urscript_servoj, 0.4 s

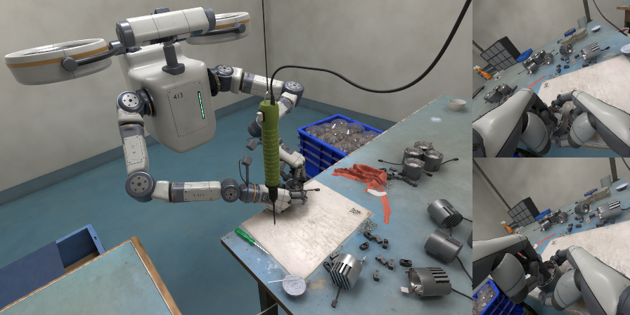R joints 45 22 -76 84 37 -11 89, 471 139 34, -11 91 -40, 99 11 -1, 51, tips 15 14 124, 24 79 125, 6 81 125, -10 43 56, -22 42 51. L joints 66 46 -85 120 25 -88 104, 466 137 53, 16 -8 -98, -90 -43 -11, 0, tips 21 -44 80, 17 -48 125, 6 -44 75, -10 -40 66, -22 -39 60. Torso joints 592. Camera 953 -381 614, -72 46 -52, 60 79 -11
servoj([0.7922, 0.3838, -1.3232, 1.4636, 0.6388, -0.1885, 1.5567]) # right
rq_move(120) # right
set_thumb([0.015, 0.014, 0.124]) # right
set_index([0.024, 0.079, 0.125]) # right
set_middle([0.006, 0.081, 0.125]) # right
set_ring([-0.010, 0.043, 0.056]) # right
set_little([-0.022, 0.042, 0.051]) # right
servoj([1.1577, 0.8043, -1.4903, 2.1004, 0.4429, -1.5403, 1.8072]) # left
rq_move(255) # left
set_thumb([0.021, -0.044, 0.080]) # left
set_index([0.017, -0.048, 0.125]) # left
set_middle([0.006, -0.044, 0.075]) # left
set_ring([-0.010, -0.040, 0.066]) # left
set_little([-0.022, -0.039, 0.060]) # left
set_torso([0.592])

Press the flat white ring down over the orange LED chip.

servoj([0.7915, 0.3832, -1.3233, 1.4619, 0.6377, -0.1864, 1.5556]) # right
rq_move(159) # right
set_thumb([0.014, 0.022, 0.123]) # right
set_index([0.024, 0.075, 0.125]) # right
set_middle([0.006, 0.076, 0.124]) # right
set_ring([-0.011, 0.043, 0.056]) # right
servoj([1.1563, 0.8107, -1.4893, 2.0962, 0.4434, -1.5306, 1.8030]) # left
